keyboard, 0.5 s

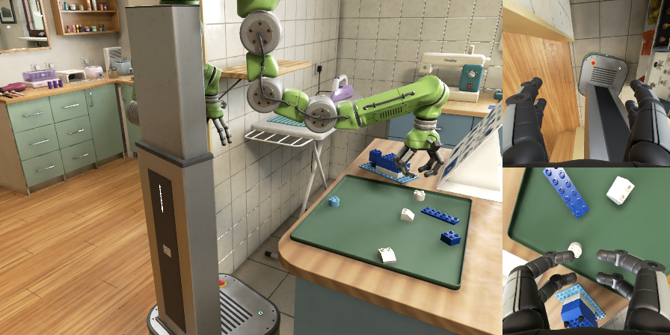R 495 461 1053, 0 100 1, -100 0 -7, 28, tips 18 -22 130, 18 22 131, -18 22 130, -18 -22 131. L -163 471 1478, 0 100 0, 80 0 -59, 126, tips 18 74 147, 18 -74 147, -18 -74 147, -18 74 147. Base. Camera 549, 0 38 93, 100 1 0

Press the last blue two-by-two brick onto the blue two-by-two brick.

R> f14 s116 q8 x1
